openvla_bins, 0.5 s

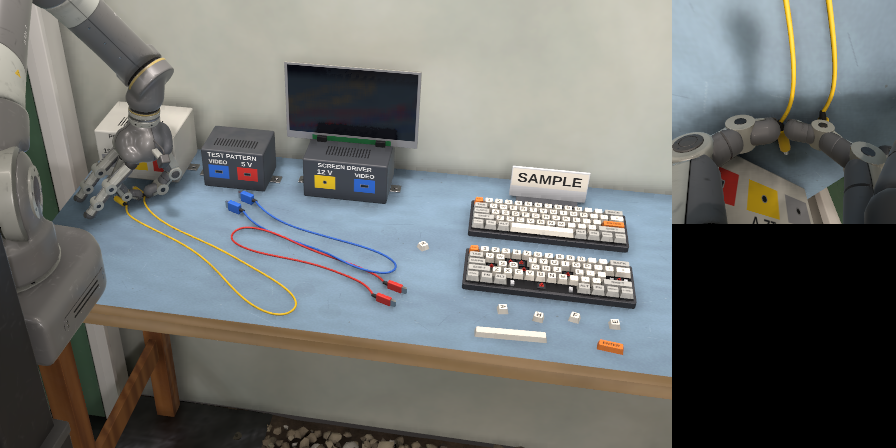R -393 -56 1787, -15 81 57, -84 20 -50, 3, tips 0 -16 157, 30 117 163, 0 10 160, -30 117 163. Camera 1822, 0 -81 -58

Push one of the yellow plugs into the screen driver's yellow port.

132 106 111 127 129 129 1 128 131 127 128 123 131 128 124 125 128 123 131
